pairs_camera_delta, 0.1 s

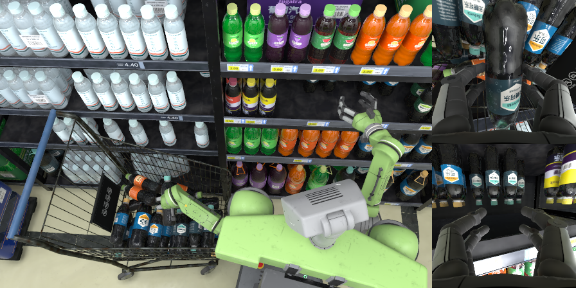R 492 -157 1350, -20 -71 67, -97 22 -6, 59, tips 18 -38 147, 18 38 146, -18 37 147, -18 -37 147. L -226 285 1775, -23 28 93, -97 3 -25, 56, tips 18 35 146, 18 -37 146, -18 -36 146, -18 35 146. Base. Camera 2432, -5 -46 -88

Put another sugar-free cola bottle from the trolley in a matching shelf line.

R: position x=+0 y=+0 z=-1 grip=+1 thumb thumb_x=+0 thumb_y=+0 thumb_z=+0 index index_x=+0 index_y=+1 index_z=+0 | L: position x=+0 y=-4 z=-9 rotation rx=+0.0 ry=+0.1 rz=+0.0 grip=-15 thumb thumb_x=+0 thumb_y=-36 thumb_z=-13 index index_x=+0 index_y=+51 index_z=-23 middle middle_x=+0 middle_y=+50 middle_z=-23 ring ring_x=+0 ring_y=-49 ring_z=-23 | base forward=+0 left=+0 turn_left=+0.0
